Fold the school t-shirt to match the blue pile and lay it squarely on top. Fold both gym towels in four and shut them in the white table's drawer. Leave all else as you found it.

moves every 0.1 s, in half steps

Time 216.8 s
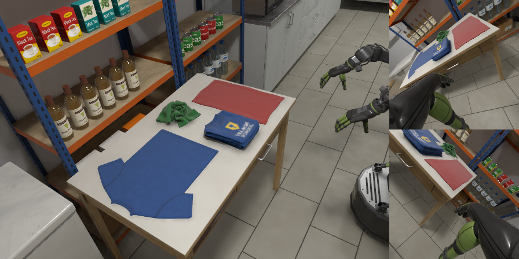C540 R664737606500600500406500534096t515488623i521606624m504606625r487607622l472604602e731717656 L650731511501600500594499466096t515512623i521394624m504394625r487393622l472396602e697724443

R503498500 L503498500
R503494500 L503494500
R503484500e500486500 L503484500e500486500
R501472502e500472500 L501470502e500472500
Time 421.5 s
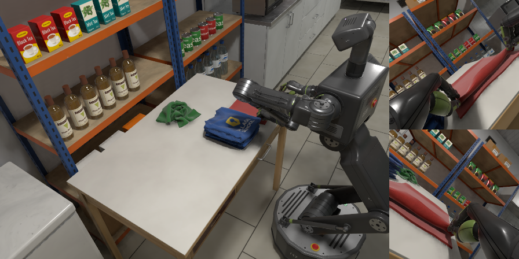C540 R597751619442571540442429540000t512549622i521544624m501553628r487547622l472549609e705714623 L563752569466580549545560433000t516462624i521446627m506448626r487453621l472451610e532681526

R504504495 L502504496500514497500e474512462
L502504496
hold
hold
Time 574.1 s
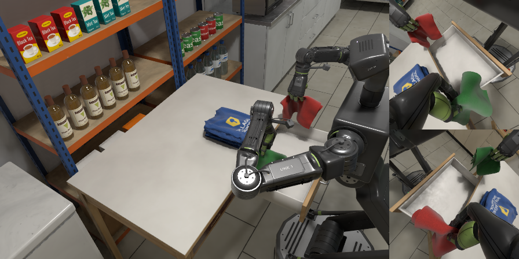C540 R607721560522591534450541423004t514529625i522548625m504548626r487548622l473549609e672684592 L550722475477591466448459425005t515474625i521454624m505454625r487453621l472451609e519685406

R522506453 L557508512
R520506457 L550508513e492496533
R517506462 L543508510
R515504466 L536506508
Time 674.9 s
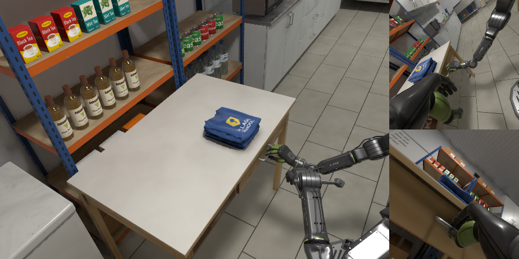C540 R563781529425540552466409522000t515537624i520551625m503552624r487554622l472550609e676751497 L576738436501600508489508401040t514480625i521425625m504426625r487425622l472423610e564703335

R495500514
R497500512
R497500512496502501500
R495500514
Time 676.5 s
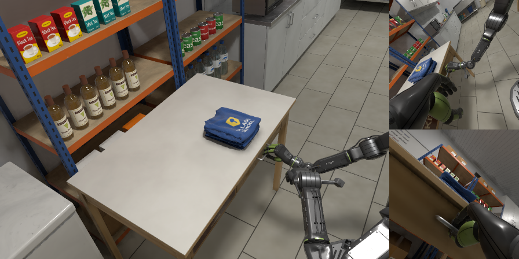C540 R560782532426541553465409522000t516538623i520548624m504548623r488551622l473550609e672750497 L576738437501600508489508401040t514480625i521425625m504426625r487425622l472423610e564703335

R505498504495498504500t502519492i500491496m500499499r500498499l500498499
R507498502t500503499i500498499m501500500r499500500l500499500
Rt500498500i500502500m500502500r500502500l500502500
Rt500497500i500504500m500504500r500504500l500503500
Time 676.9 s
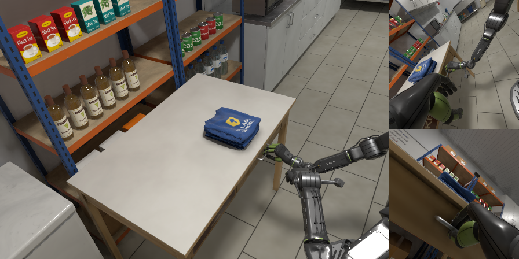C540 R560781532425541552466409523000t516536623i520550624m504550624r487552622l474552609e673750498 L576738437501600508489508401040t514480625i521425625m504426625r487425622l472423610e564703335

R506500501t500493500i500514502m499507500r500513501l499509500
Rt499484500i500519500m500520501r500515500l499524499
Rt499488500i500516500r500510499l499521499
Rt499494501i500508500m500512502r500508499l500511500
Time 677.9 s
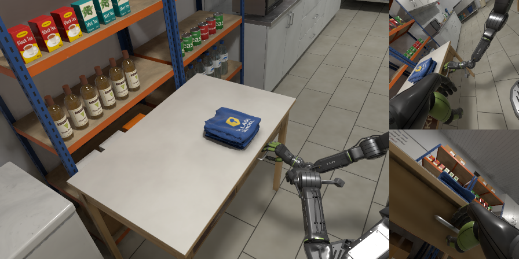C540 R560781532425541552466409524030t515524624i521569626m504569625r487570621l473572609e673750498 L576738437501600508489508401040t514480625i521425625m504426625r487425622l472423610e564703335

hold
hold
R511496492t500488500i500512500m500512500r500511500l500510500
R524496485t500477500i500524499m500520500r500519501l500519499
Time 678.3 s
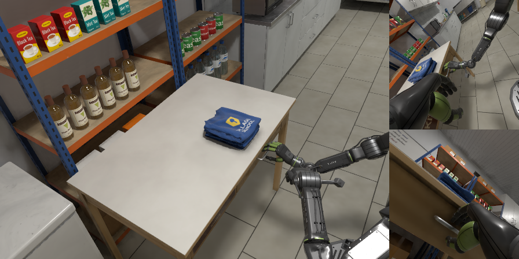C540 R562781530425541552466409524041t515519624i521575626m504575626r487575622l473577609e674751498 L576738437501600508489508401040t514480625i521425625m504426625r487425622l472423610e564703335

R533494480501500502500t500477500i500523499m500519500r500518501l500520498
R538492477m500515500r500515500
R542492473500498500500i500505500l500504499
R548492471499498498500r500505499
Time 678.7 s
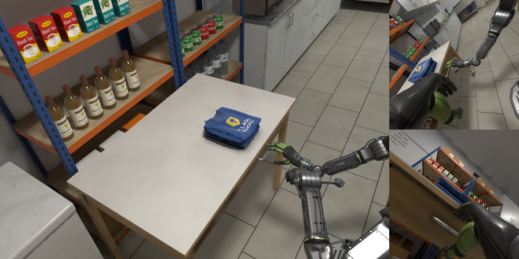C540 R570780525425541551466409523079t515500624i521594625m504593626r487594622l473594607e684753497 L576738437501600508489508401040t514480625i521425625m504426625r487425622l472423610e564703335

R551488471496496495500
R554486472495494494500
R558484474496494491500
R562482476496494491500
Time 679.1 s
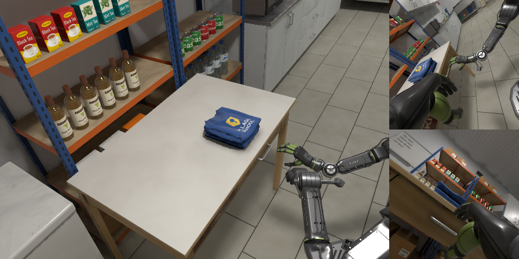C540 R582778519426548547460412525080t515499624i521594625m504594626r487595622l473593607e698753498 L576738437501600508489508401040t514480625i521425625m504426625r487425622l472423610e564703335

R566478481494494492500
R567478482494494492500
R565478486496494491500
R563478490497494492500
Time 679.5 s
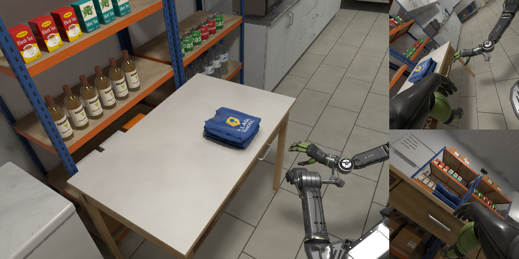C540 R596774515427554542453416526080t515499624i521594625m504594626r487595622l473593607e714748501 L576738437501600508489508401040t514480625i521425625m504426625r487425622l472423610e564703335

R560476493495494494500
R558476494495496494500
R553478497497496492500
R546480501498496494500
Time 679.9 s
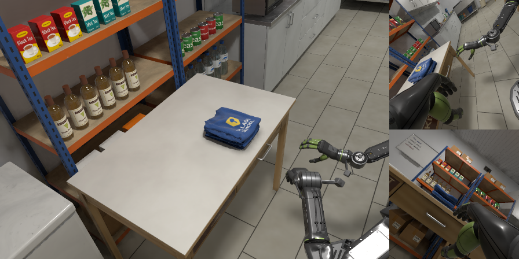C540 R608769514429559538447419527080t515499624i521594625m504594626r487595622l473593607e726740505 L576738437501600508489508401040t514480625i521425625m504426625r487425622l472423610e564703335

R537482500496496495500
R530486500
R516492501499498498500
hold
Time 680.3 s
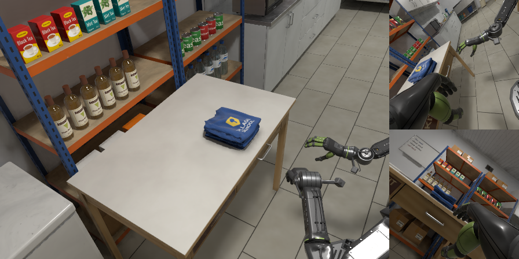C540 R613767514429561535445421527080t515499624i521594625m504594626r487595622l473593607e732734508 L576738437501600508489508401040t514480625i521425625m504426625r487425622l472423610e564703335

R500498500
hold
hold
hold
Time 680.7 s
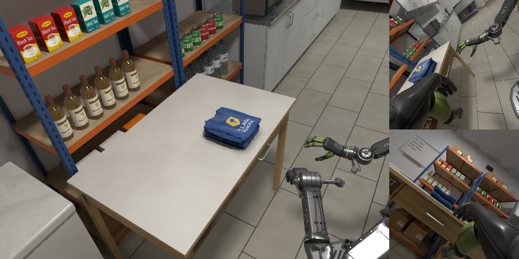C540 R613767514429561535445421527080t515499624i521594625m504594626r487595622l473593607e732734508 L576738437501600508489508401040t514480625i521425625m504426625r487425622l472423610e564703335

hold
hold
hold
hold
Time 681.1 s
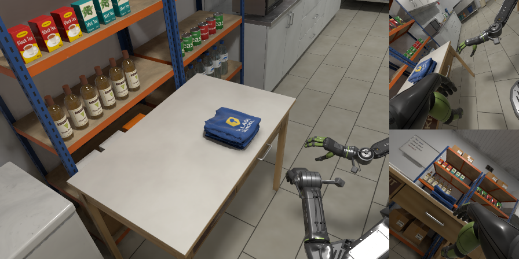C540 R613767514429561535445421527080t515499624i521594625m504594626r487595622l473593607e732734508 L576738437501600508489508401040t514480625i521425625m504426625r487425622l472423610e564703335

done
